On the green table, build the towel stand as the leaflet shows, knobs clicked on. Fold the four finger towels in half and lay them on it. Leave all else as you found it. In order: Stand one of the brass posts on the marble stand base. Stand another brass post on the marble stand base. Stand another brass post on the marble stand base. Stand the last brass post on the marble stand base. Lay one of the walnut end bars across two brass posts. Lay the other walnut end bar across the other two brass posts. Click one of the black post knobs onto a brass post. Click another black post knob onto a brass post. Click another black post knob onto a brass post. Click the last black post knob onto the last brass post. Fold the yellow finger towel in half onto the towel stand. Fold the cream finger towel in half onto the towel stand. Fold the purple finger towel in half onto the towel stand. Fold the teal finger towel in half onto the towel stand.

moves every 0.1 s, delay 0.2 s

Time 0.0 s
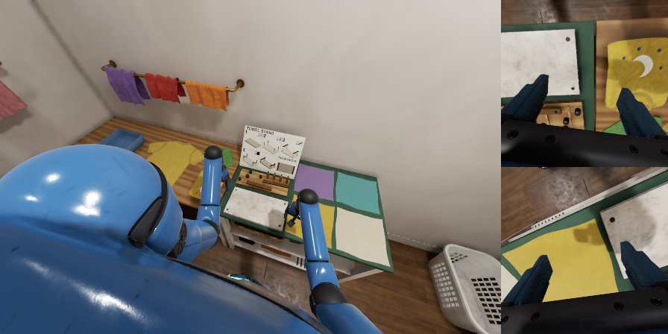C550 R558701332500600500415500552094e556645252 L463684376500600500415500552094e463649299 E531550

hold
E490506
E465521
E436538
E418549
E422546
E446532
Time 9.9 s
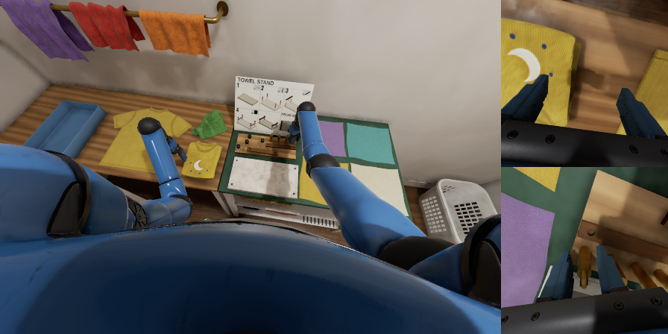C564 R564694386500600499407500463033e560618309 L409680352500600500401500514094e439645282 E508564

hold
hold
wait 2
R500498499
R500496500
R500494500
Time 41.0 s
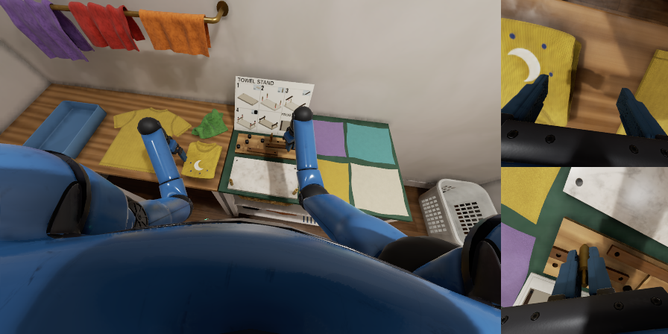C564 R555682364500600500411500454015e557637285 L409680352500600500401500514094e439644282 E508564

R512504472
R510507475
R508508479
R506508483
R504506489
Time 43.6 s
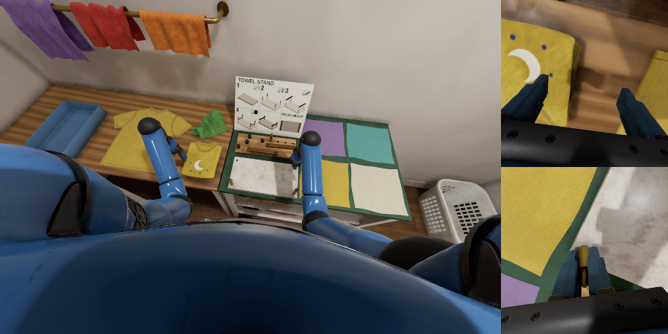C564 R562693348500600500411500453015e559645269 L409680353500600500401500514094e440645283 E508564

hold
R500501501
hold
hold
R500500501500500500500
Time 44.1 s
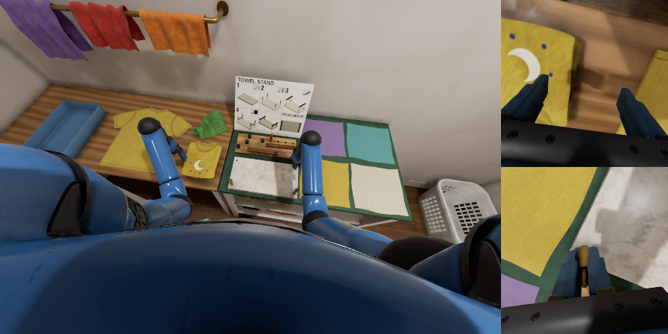C564 R562693347500600500411500454015e559645268 L409680353500600500401500514094e440645282 E508564

hold
hold
hold
R500500500500500500514
hold
hold
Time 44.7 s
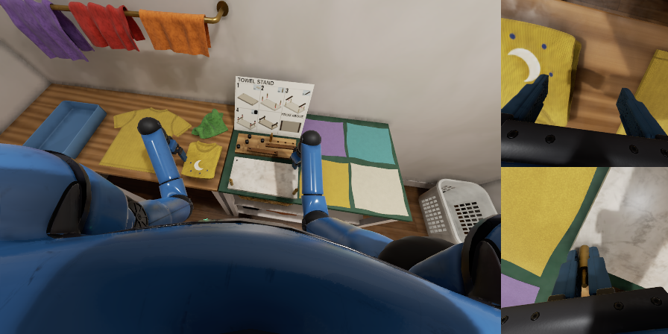C564 R562693347500600499411500454015e559645268 L409680352500600500401500514094e439645282 E508564

hold
R500500500
hold
hold
R500496500501500500500
R501492500
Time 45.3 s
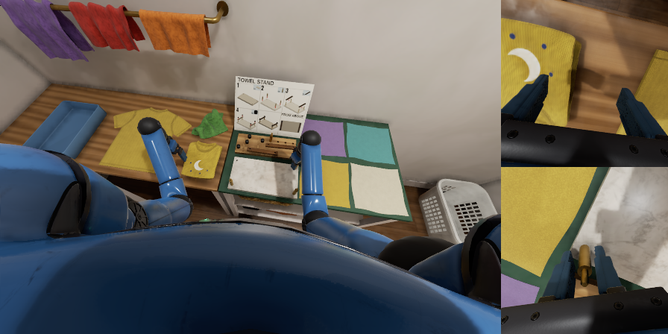C564 R562693347500600499411500454029e559645268 L409680352500600500401500514094e439645282 E508564

R501485499501500500500
R499477500
R496474504
R492475510500500501500
R485483520
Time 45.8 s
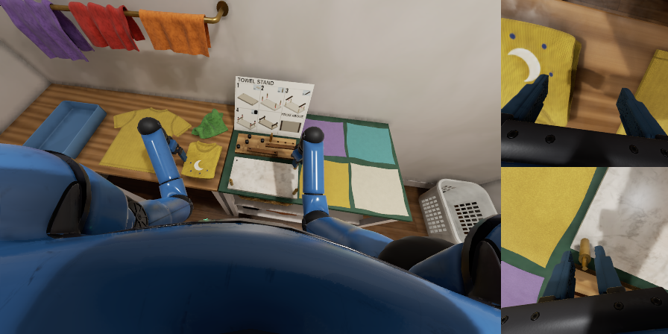C564 R561683348500600501411501454029e558644270 L409680352500600500401500514094e439645282 E508564

R479493530500500500500
R476497535
R475497535
R475497534
R475497534
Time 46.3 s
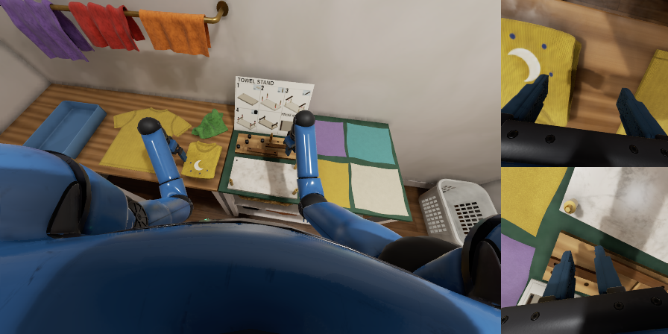C564 R550678363500600501411500454029e555637285 L409680352500600500401500514094e439645282 E508564

R475497534
R475498535
R477501536
R480505534
R485515526
